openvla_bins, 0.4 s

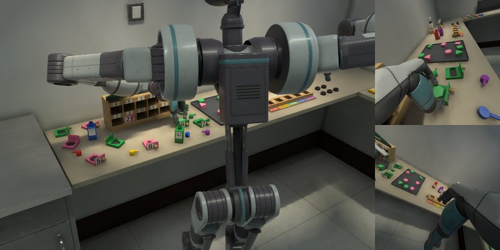R 589 -241 1611, -2 87 49, -40 -45 80, 119, tips 21 -14 152, 30 130 154, 6 130 155. L -34 -33 1811, 23 92 32, -53 40 -75, 28, tips 21 -25 153, 22 -92 155, 9 -54 88. Camera 897, 2 -87 -49

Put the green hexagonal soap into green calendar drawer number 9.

128 128 128 128 128 128 255 128 128 128 128 128 128 128 128 128 128 125 126 128 128 128 61 128 128 128 128 130 128 128 128 129
